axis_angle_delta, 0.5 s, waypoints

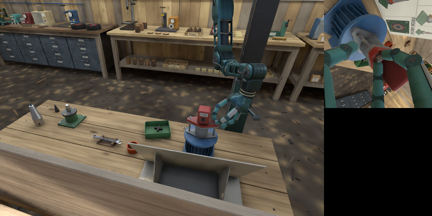R -12 404 204, 60 36 -72, 61 37 70, 35, tips 0 -47 153, 14 8 153, -13 8 153. Base. Camera 3 1066 692, 29 -78 -56, -94 -34 -1

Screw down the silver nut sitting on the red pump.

position: -0.2 0.7 0.0; rotation: 0.00 0.00 -1.00 43.6; gripper: 1.9; thumb: 0.0 0.0 0.1; index: -0.7 -0.4 -0.2; middle: 0.7 -0.5 -0.3
base: 0.0 0.0 0.0
